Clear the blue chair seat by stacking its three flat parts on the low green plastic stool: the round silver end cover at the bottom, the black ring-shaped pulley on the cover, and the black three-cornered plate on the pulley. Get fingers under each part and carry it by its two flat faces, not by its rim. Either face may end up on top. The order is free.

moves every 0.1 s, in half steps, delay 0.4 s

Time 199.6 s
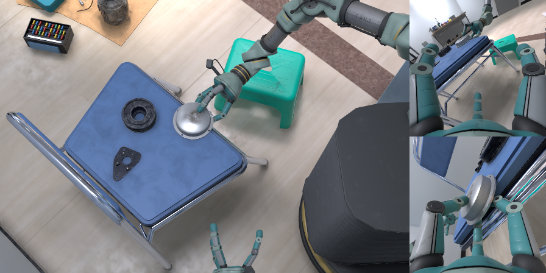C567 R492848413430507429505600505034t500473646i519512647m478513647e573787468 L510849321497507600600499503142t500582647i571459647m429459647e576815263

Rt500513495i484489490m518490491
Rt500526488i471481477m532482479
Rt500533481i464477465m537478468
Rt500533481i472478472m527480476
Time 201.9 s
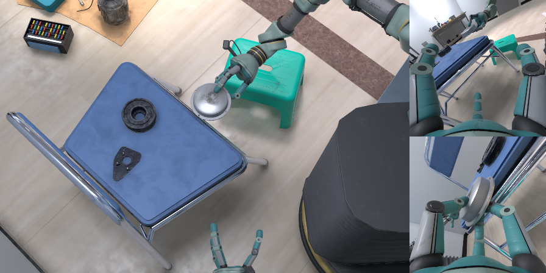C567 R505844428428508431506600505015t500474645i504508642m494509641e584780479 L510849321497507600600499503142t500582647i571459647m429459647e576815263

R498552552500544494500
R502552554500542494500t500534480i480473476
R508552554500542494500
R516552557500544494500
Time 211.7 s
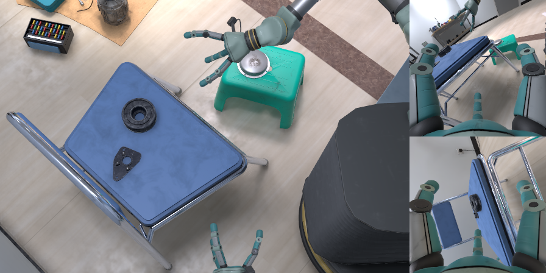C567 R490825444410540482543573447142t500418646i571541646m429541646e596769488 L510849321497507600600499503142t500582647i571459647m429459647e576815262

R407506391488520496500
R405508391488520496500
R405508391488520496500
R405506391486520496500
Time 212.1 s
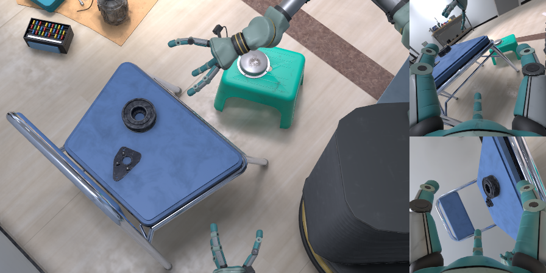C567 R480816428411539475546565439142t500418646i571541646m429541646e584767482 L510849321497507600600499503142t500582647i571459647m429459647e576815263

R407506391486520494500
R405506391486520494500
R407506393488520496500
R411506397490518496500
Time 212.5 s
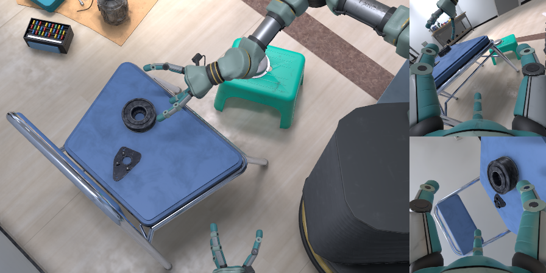C567 R460818407410540484539557428142t500418646i571541646m429541646e560773459 L510849321497507600600499503142t500582647i571459647m429459647e576815263

R421506408490516496500
R438504428492514498500
R457502451494510500500
R479498475496506500500
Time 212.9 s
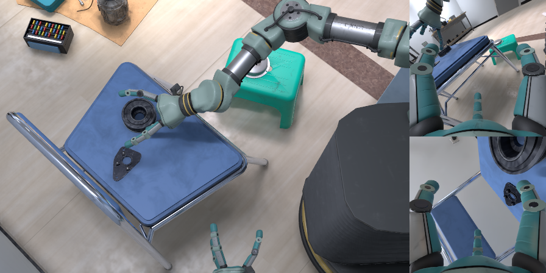C567 R445820390410542490533550420142t500418646i571541646m429541646e550775440 L510849321497507600600499503142t500582647i571459647m429459647e576815262

hold
hold
hold
hold
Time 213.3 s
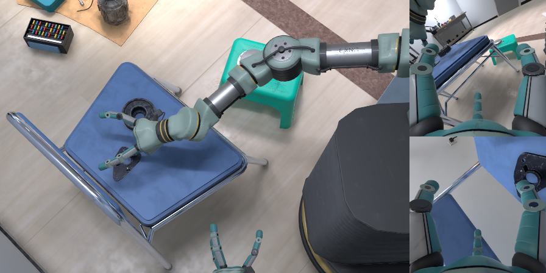C567 R432821376410544495527545415142t500418646i571541646m429541646e544777414 L510849321497507600600499503142t500582647i571459647m429459647e576815262

hold
hold
R506498504
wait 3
R502510502
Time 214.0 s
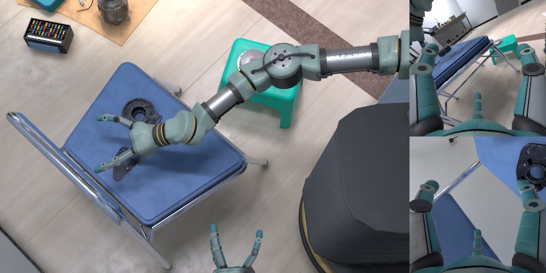C567 R431821375410544496526545414142t500418646i571541646m429541646e543777411 L510849321497507600600499503142t500582647i571459647m429459647e576815262

R500524504
R504532504
R512528504500500496500
R534518511502502490500e501496528
R554510518501502482500
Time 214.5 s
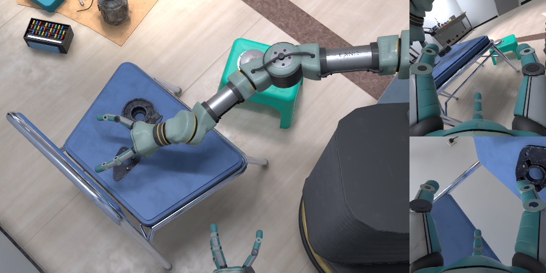C567 R431822375410544496526545414142t500418646i571541646m429541646e544778410 L510849321497507600600499503142t500582647i571459647m429459647e576815262

R569506524501502478500
R573506526501502474500
R573506524501502474500
R573506522501502474500i503502499
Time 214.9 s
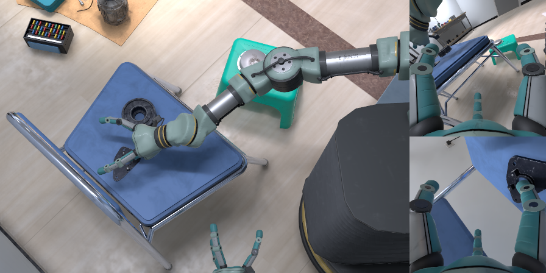C567 R434827376412547497527544414142t500418646i570540647m429541646e544778415 L510849321497507600600499503142t500582647i571459647m429459647e576815262

R573506524501502474500i503502499
R573504526501502474500
R571502534501502480500i504501498
R571502540500502486500
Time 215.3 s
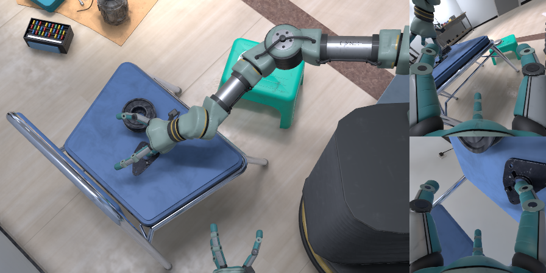C567 R447829380420560498532540414142t500418646i569540647m429541646e546775428 L510849321497507600600499503142t500582647i571459647m429459647e576815262

R573500548500502492500i501500499e522488563
R573500550500502494500
R571498550500502494500
R567500548500502494500
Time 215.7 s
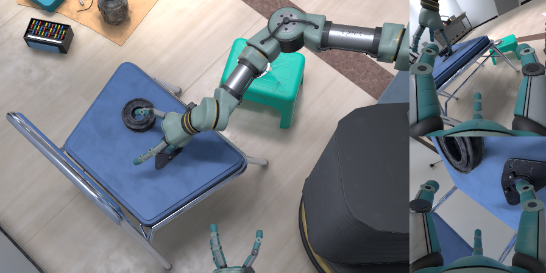C567 R460831385429570499536536414142t500418646i571541646m429541646e548772438 L510849321497507600600499503142t500582647i571459647m429459647e576815262

R555498538i500500501
R543498529500502496500
R533498521
R528496517
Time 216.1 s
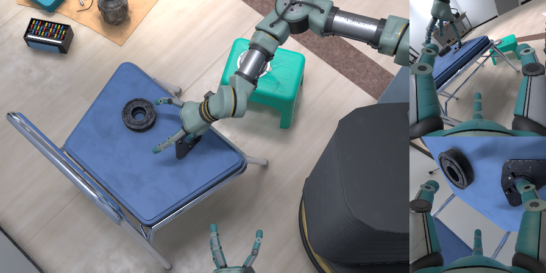C567 R473831394432573500536534413142t500418646i571541646m429541646e554770450 L510849321497507600600499503142t500582647i571459647m429459647e576815263

R516484508
R504468502
R494446498
R484436500500500502500
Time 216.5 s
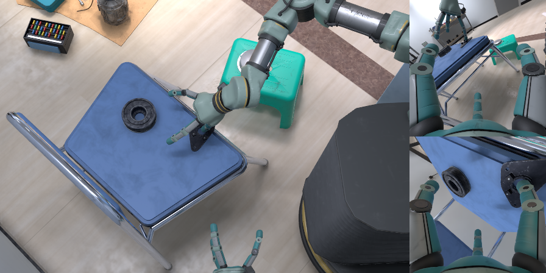C567 R480831400433574501536533413142t500418646i571541647m429541646e558769456 L510849321497507600600499503142t500582647i571459647m429459647e576815263

R454448507500502504500
R422468516500502506500
R395486523502502506500
R387492527500504508500
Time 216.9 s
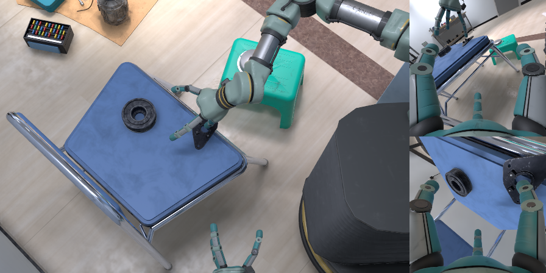C567 R481826400433574501536533413142t500418646i571541647m429541646e558765457 L510849321497507600600499503142t500582647i571459647m429459647e576815263

R383494527500504508500
R383496527500504510500
R385496527502504508500
R391498525502504508500
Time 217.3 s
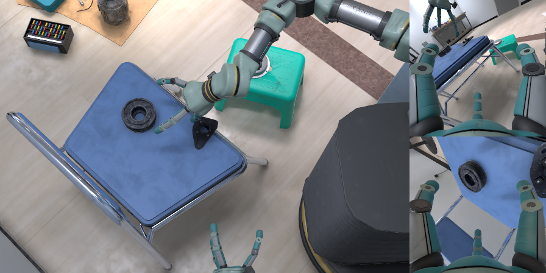C567 R466820403431573502534535413142t500418646i571541647m429541646e554764451 L510849321497507600600499503142t500582647i571459647m429459647e576815263

R411496521500502508500
R435498516500502506500
R464496511
hold
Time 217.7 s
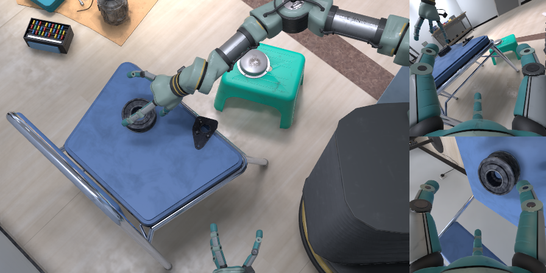C567 R445820408428569504530536412142t500418646i571541647m429541646e547767438 L510849321497507600600499503142t500582647i571459647m429459647e576815262

hold
hold
R506512498500500502500
R506524498500502504500
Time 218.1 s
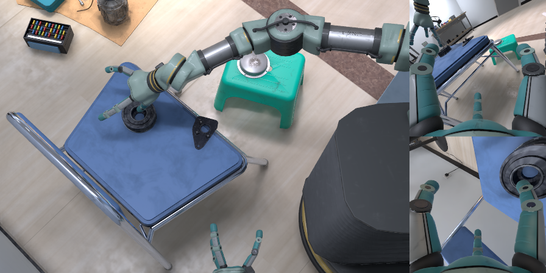C567 R434820411427568504529537412142t500418646i571541647m429541646e544768428 L510849321497507600600499503142t500582647i571459647m429459647e576815262

R508532500
R514528502500502500500
R534518511500502496500e509500532
R555508520500504494500
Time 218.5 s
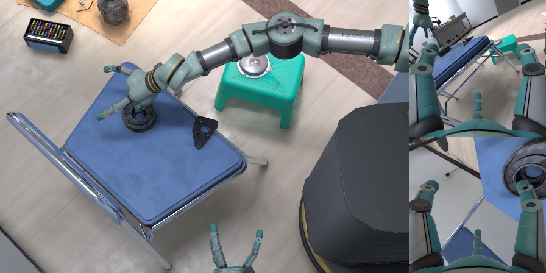C567 R434821411426567504528537412142t500418646i571541647m429541646e544770427 L510849321497507600600499503142t500582647i571459647m429459647e576815262

R571502526498506492500
R581504530498508488500i505501497
R581506530498506488500
R577504528500506488500i510503495
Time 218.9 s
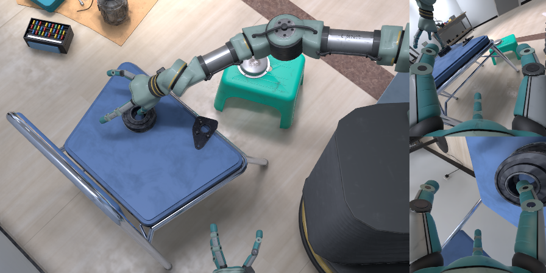C567 R435826411426567505527537411142t500418646i571541647m429541646e545771429 L510849321497507600600499503142t500582647i571459647m429459647e576815262

R563504522i512504495
R550502517500502494500i514505494
R540502513i515505494
R534502511i515506494
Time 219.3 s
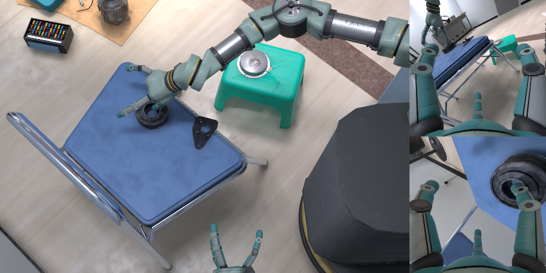C567 R450827417430571508525535410142t500418646i563538649m429541646e552768447 L510849321497507600600499503142t500582647i571459647m429459647e576815262

R522500505i512505495
hold
Ri505502497
Ri502501499
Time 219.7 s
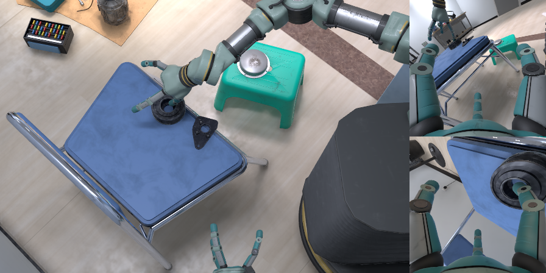C567 R459827420433573509525534409142t500418646i571540646m429541646e556767454 L510849321497507600600499503142t500582647i571459647m429459647e576815262

Ri500501499
Ri499501500
Ri498501501
Ri499500501
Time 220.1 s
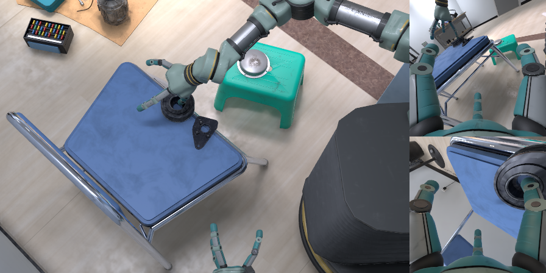C567 R461828420433574509525534409142t500418646i577543644m429541646e556767455 L510849321497507600600499503142t500582647i571459647m429459647e576815262

R502492498t500507500i491496502m505497500
R500480496502500502500t500513501i486492502m511494500
R504468496504498506500t500512500i487493501m510494500
R514458496510494514500t500509500i490494500m510494500
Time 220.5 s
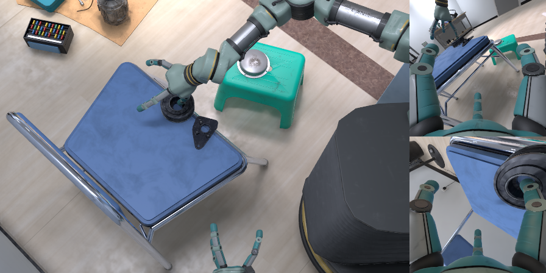C567 R461828420433574509525534409142t500418646i575543644m429541646e556767455 L510849321497507600600499503142t500582647i571459647m429459647e576815262

R532458503515490520500t500506500i490494500m510494500
R554468514521488529500t500504500i490494500m510494500
R569482524527486533500t500504500i490494500m510494500
R579494528529486535500t500505500i490494500m510494500e554522560
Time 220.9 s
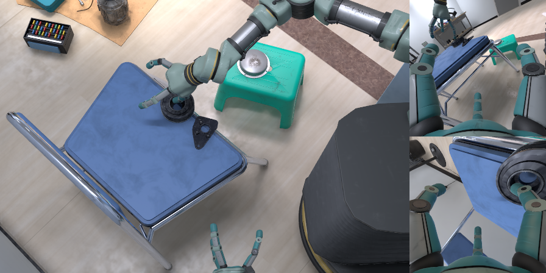C567 R461824420430571510525537410122t500432647i560535647m440535647e557766456 L510849321497507600600499503142t500582647i571459647m429459647e576815262

R579496528529484535500t500507500i490494500m510494500e558526558
R579498528529482535500t500509500i490494500m510494500
R573502528529480535500t500509500i490494500m510494500
R559512528529476531500t500509500i491495500m504498500
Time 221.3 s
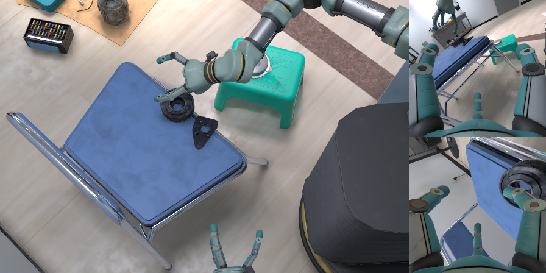C567 R472819423418555513524555420100t500437647i549528647m452528647e565768466 L510849321497507600600499503142t500582647i571459647m429459647e576815262

R543522523527472527500t500509500i496498500m504497500
R529530523527468523500t500509500i496498500m503498500
R523534521527466523500t500501500
R521536521527464521500t500510498i484491496m516491496
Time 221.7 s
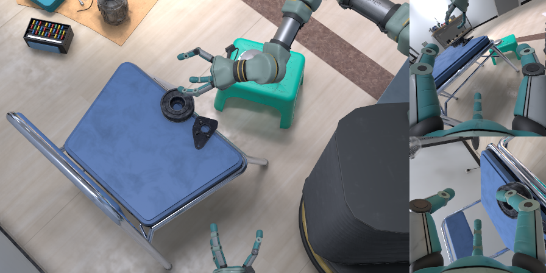C567 R484819428407535511519572434076t500448647i537521647m463521647e576773476 L510849321497507600600499503142t500582647i571459647m429459647e576815262

R521536521527464521500t500505500i499500500m501500500
R521534521527464521500m499501500e526508513
R521536521527464521500t500501501
R519534519527462521500
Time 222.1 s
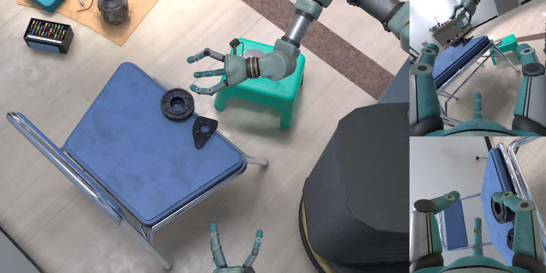C567 R488824431403522498520584449067t500454647i534520647m465520647e583776480 L510849321497507600600499503142t500582647i571459647m429459647e576815262

R516538514525462519500
R508538508524460517500i501500500
R500542500522458515500
R494542498522458515500
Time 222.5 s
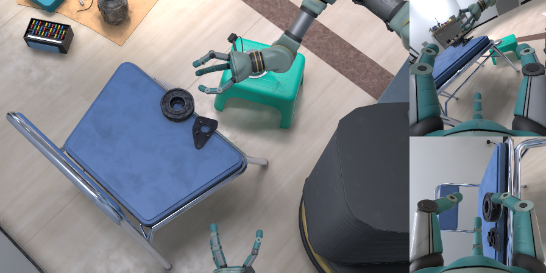C567 R492832435403511477518594471061t500460647i533519647m467519646e589778483 L510849321497507600600499503142t500582647i571459647m429459647e576815263

R494542494522456515500
R494540496520458513500
R494536494518462513500
R496530496514470508500
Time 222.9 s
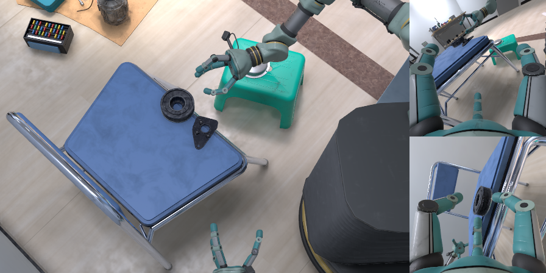C567 R493839436410507458514598486062t500461647i534519647m467519646e588781481 L510849321497507600600499503142t500582647i571459647m429459647e576815263

R498520496510478506500
R500508498506488504500
hold
hold
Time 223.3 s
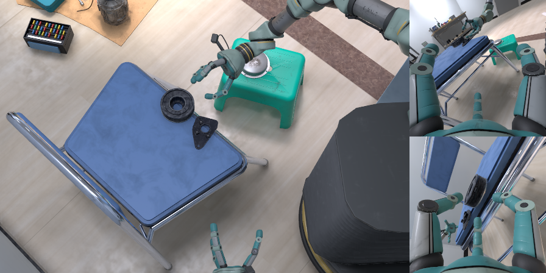C567 R492846435422506437507600501062t500461647i534519647m467519646e581786475 L510849321497507600600499503142t500582647i571459647m429459647e576815263

R500496498
hold
R498496496
R490494490
